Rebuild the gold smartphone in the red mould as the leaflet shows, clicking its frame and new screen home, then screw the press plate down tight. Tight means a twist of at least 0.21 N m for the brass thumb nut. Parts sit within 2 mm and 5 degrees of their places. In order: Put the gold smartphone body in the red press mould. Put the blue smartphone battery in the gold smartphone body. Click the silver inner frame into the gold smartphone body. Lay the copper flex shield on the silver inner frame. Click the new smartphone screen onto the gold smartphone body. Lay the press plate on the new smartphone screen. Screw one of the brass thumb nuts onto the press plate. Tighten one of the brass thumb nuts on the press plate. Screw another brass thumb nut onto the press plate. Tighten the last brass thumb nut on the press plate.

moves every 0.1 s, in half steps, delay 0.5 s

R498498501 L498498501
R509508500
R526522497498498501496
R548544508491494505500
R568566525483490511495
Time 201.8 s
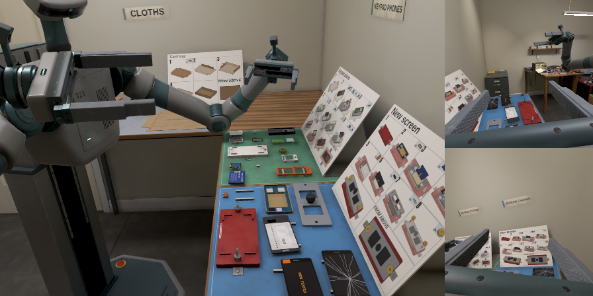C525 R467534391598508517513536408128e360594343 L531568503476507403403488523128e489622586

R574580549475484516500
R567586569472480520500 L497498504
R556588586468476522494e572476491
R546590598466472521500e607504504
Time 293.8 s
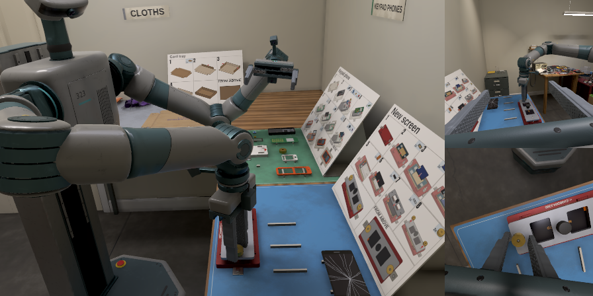C525 R497638402500600500541500591040e428548357 L531568503476507403403488523128e489622587

R498498501499624498500
R498498501499638498500
R498498501499642498500e505494504
R498498501500644500500
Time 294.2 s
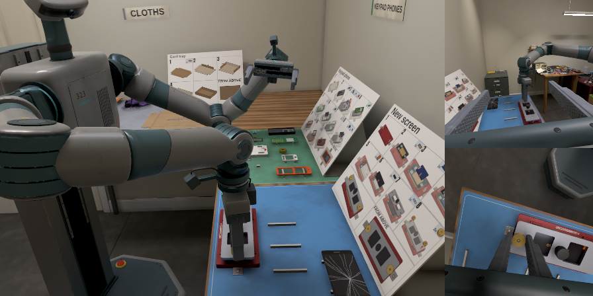C525 R497638402499600500493500600027e428549357 L531568503476507403403488523128e489622587

R498498501500646500500e506488506
R498498501500646500500
R498498501500646500500
R498498501500646500500e506488506
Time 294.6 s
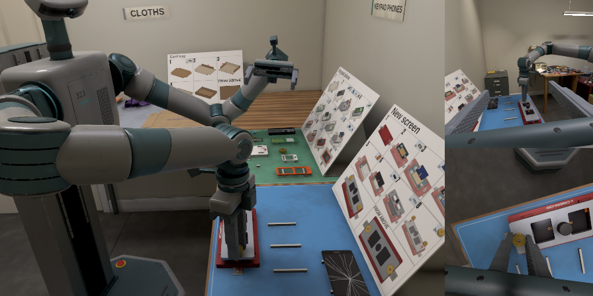C525 R497638402500600500556501583027e428548357 L531568503476507403403488523128e489622587

R498498501499644498500
R498498501499644498500
R498498501499644498500
R498498501499646498500e506490506
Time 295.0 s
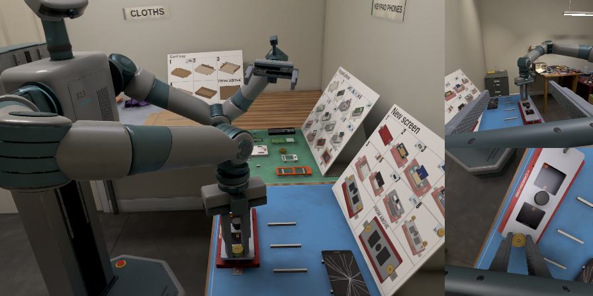C525 R497638402499600500599501514027e429547358 L531568503476507403403488523128e489622587

R498498501499646498500
R498498501499646498500
R498498501499644498500e507486508
R498498501499644498500
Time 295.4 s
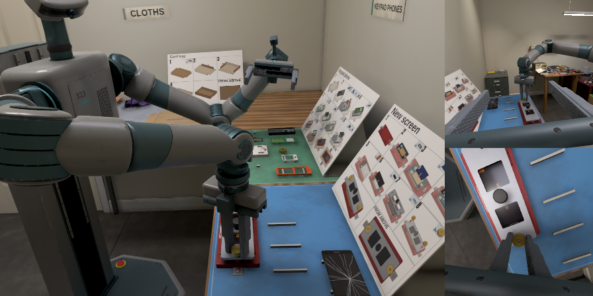C525 R497638402499600500570500429027e429545358 L531568503476507403403488523128e489622587

R498498501499646498500
R498498501500646500500
R498498501500646500500e510486510
R498498501500646500500
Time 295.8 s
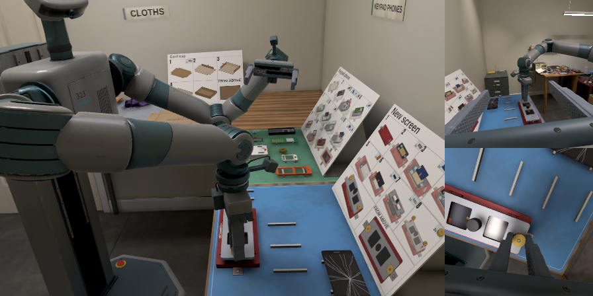C525 R497638402500600500505500400027e429543359 L531568503476507403403488523128e489622587

R498498501500646500500
R498498501500640500500
R498498501500602500500
hold
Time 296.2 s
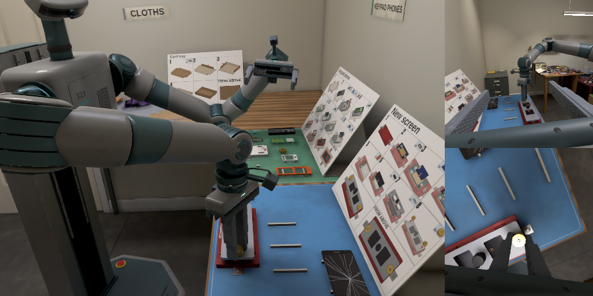C525 R497638402500600500423500436027e430540360 L531568503476507403403488523128e489622587

hold
hold
hold
hold
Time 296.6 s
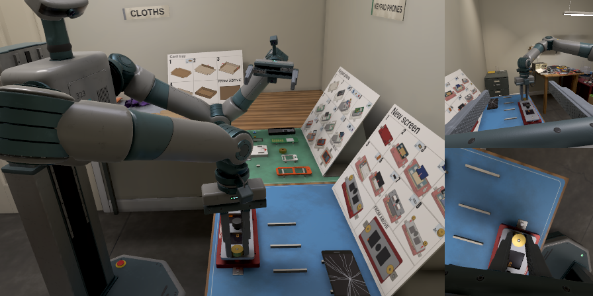C525 R497638402500600500400500507027e430538361 L531568503476507403403488523128e489622587

hold
hold
R497498499
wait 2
R496498497500502500515
hold
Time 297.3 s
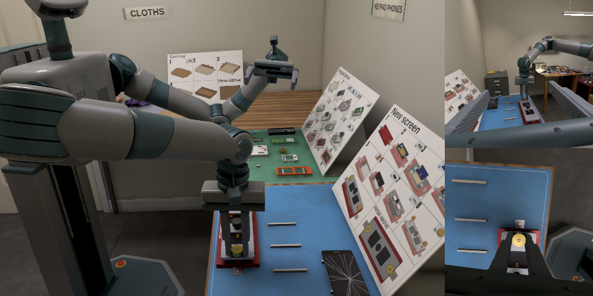C525 R497638402500600500401500516027e430538361 L531568503476507403403488523128e489622587

R497498499
hold
R498486501499496498500e503490505 L502510508502500499500
R498466501501490497500 L506528519504500500500
R496448500501474493500 L514558538522498502475
R488440499502450487500 L521588557544496506500
R480442497504430482500 L528608569566494508468
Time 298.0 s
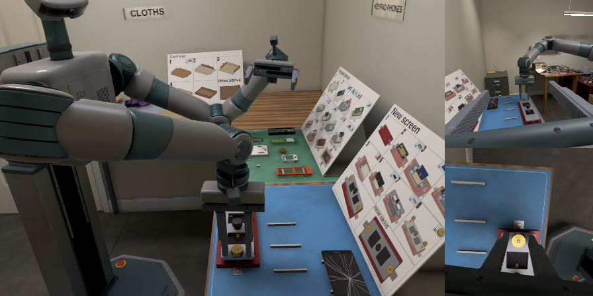C525 R497638401500600500401500517042e430538361 L531568503476507403403488523128e489622587

R471450493502420478500 L528614573580492509500e518416579
R465460489501418477500 L530612572588488507480e520400580
R460470490498416476500 L529606571590482506500e522388574
R458476489496416475500 L529604571590478503500e520388562
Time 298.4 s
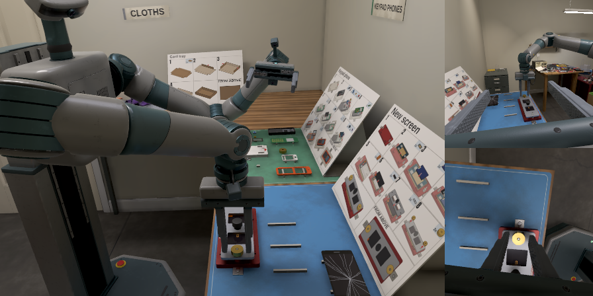C525 R497634401501600500401501512042e428536360 L532572506476510403403487522111e488622589

R456480490493416474500 L527602572589476500500e519396544
R456484490489418472500 L526602570588474495500e521400527
R456484490488418470500 L527604572587472494500e521410514
R459484491487420471500 L529610571584470491500e522422499
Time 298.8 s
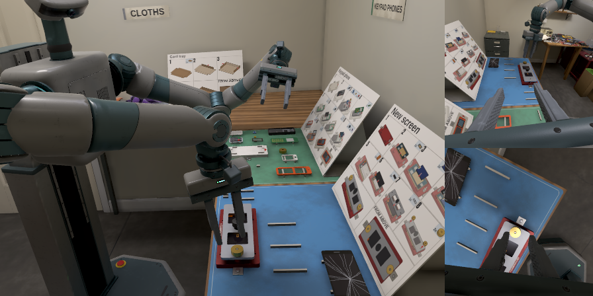C525 R493626401512599504405512470042e417535354 L537591517478547414404475511058e490611602

R456484490484420470500 L528618569580470489500e523446483
R456484490481420469500 L523614560567474489500e519474476
R453486489478422468500 L518598545549482490500e514500475
R451484490475424466500 L511568528530490493500e507512480
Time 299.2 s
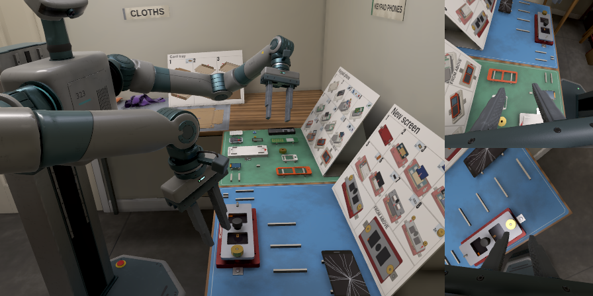C525 R487622399523597509433523429042e402538346 L542608528487583446404475485058e493593611

R449482489474424464500 L503538514
R444480489476432468500
R443480487479444473500
R451484490483462482500
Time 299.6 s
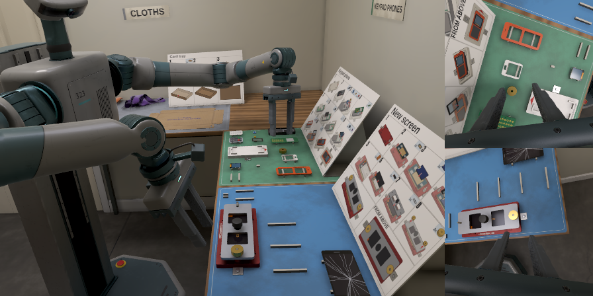C525 R480620397534593514476523406042e386544341 L547627539496599487408492461058e496583610

R469490494490478490500 L498500501
hold
hold
hold
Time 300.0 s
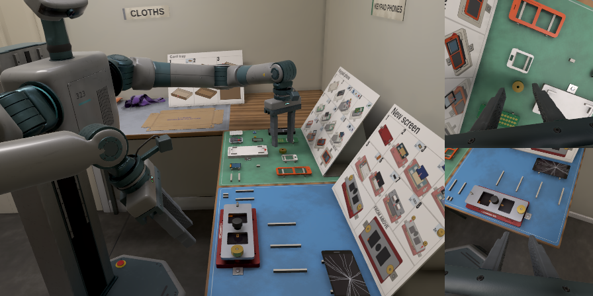C525 R472617395545587518521509403042e368552339 L549636542500600500410500457058e497584608

hold
hold
hold
hold
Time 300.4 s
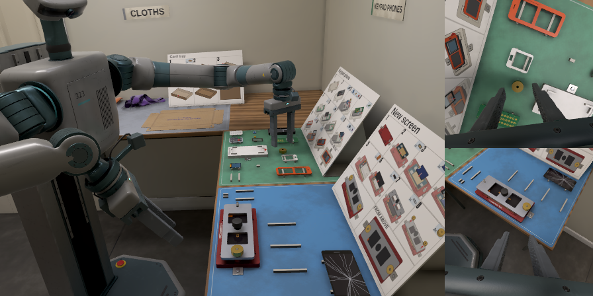C525 R465616393549585520538500408042e358557339 L548637542500600500410500457058e497584608

L496496502
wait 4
L502516504500500500479
L505532504
L505544504
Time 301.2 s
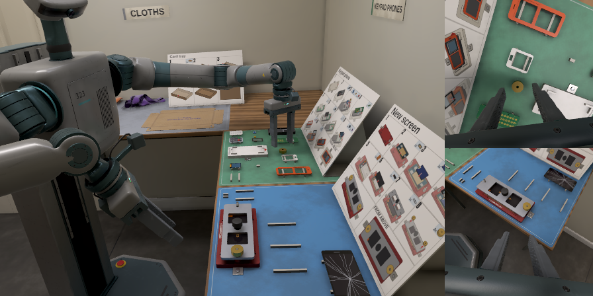C525 R465616393549585520538500408042e358557339 L548636542500600500410500457058e497584608

L502542504
L499532503
L498518501
L498506501
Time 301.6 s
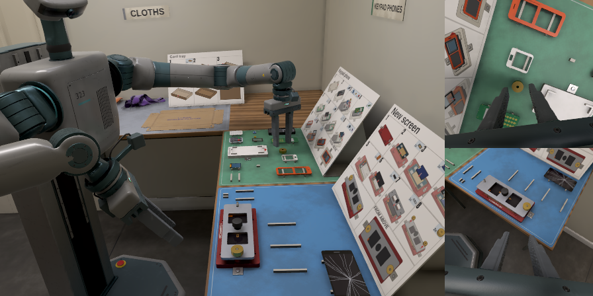C525 R465616393549585520538500408042e358557339 L548637543500600500410500457037e497584608

L498502501499498498480
hold
hold
hold
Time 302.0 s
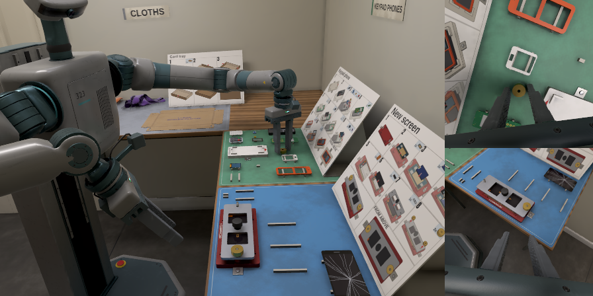C525 R465616393549585520538500408042e358557339 L549644543500600500410500457037e496588608

L498494501
L498472501
L497444499500494500500
L493408490500478500500e516452491
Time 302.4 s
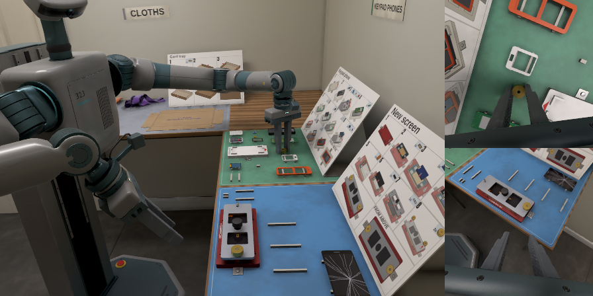C525 R465616393549585520538500408042e358557339 L549645543500600500410500456027e496588609

L483392473500460500500e521422489
L468408440500446500500e526428472
L450440407500436500500e532448449
L437474384499428503500e533464435
L433490375498422501500e533478423
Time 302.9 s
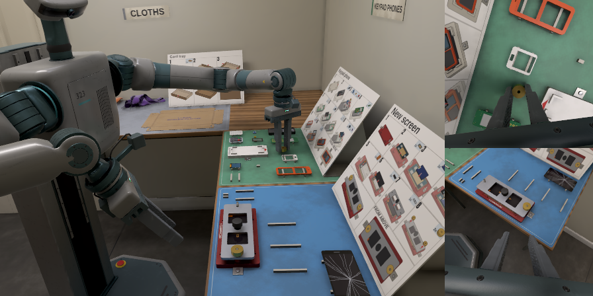C525 R466616393549585520538500408042e358557339 L549641543500600500410500456027e496587609

L431496372498418501500e531492415
L429496372500414500500e529500407
L428498371500412500500e528484405
L431498372500410500500e526480397
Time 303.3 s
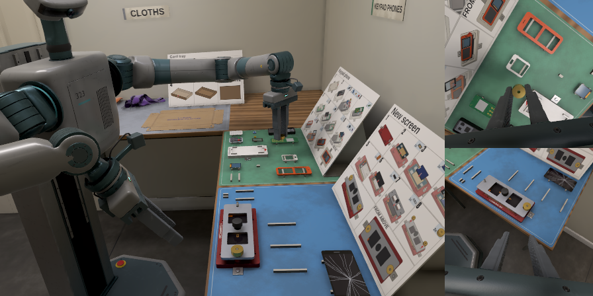C525 R465616393549585520538500408042e358557339 L543626532501600500429501430027e501575602

L431498372498408501500e522486390
L431498372498410501500
L431496372498412501500
L431498372500414500500
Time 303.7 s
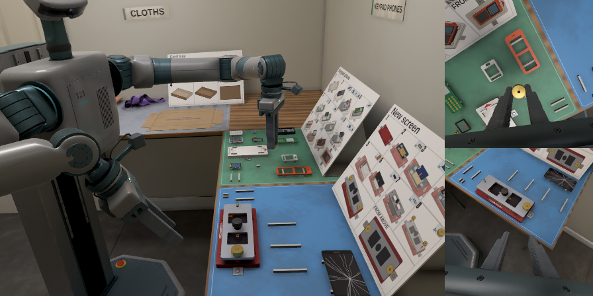C525 R465616393549585520538500408042e358557339 L534626513500600500463500407027e505573592

L431498372499418498500
L431498372499422498500
L429500372497428499500
L432504378498436501500
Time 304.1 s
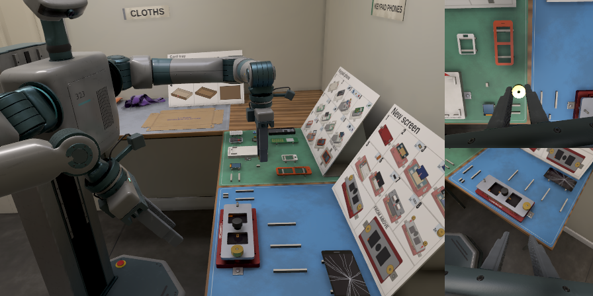C525 R465616393549585520538500408042e358557339 L523626492500600501514501401027e509571574

L442518397498450501500
L456528424500466500500
L474524455
hold
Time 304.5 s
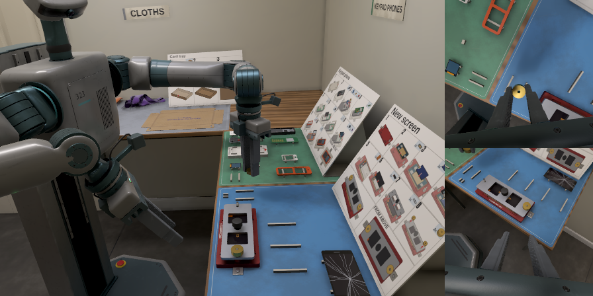C525 R465616393549585520538500408042e358557339 L511626470500600501558501418027e510571553

L494502494497498499500
L498500501
hold
hold
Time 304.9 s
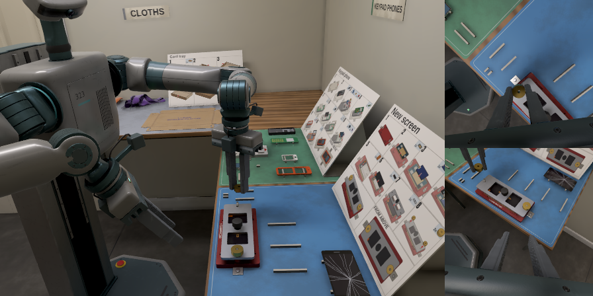C525 R465616393549585520538500408042e358557339 L502628452499600501580501440027e507573535

hold
L499506503
L500514504
L502520504
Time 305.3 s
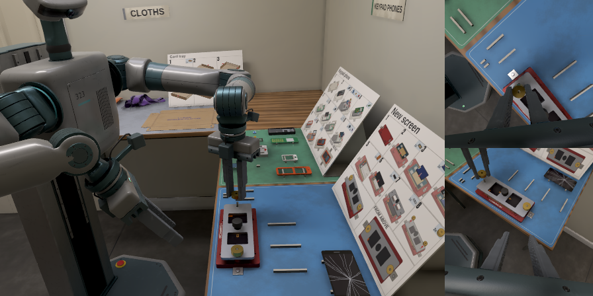C525 R465616393549585520538500408042e358557339 L500630449500600500582500443027e506574533

L502518504
L499516503
L499514503
L499514503
L499512503
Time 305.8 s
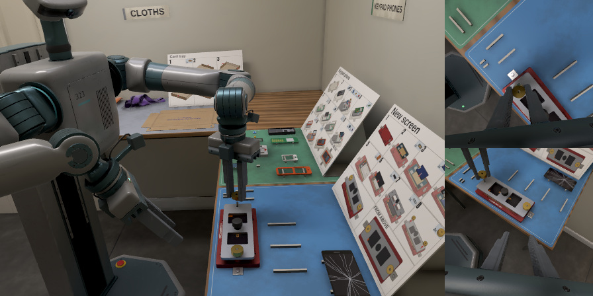C525 R465616393549585520538500408042e358557339 L500631449500600500582500443027e506575533

L499510503
L498508501
hold
hold
